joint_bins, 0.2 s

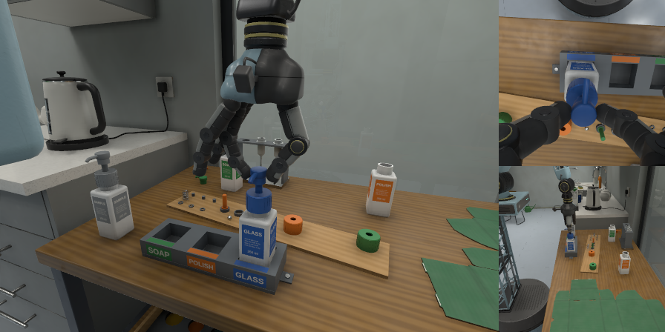R joints 12 29 1 136 6 14 -107, 493 -79 207, 1 3 -100, 0 100 3, 24, tips 0 -23 175, 30 94 176, 0 24 178, -30 102 174. Torso joints 644. Base. Camera 130 -193 339, 89 33 -32, 35 -94 0

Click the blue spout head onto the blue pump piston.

128 128 128 128 128 128 128 38 128 127 127 128 128 128 128 129 127 128 127 128 128 128 128 128
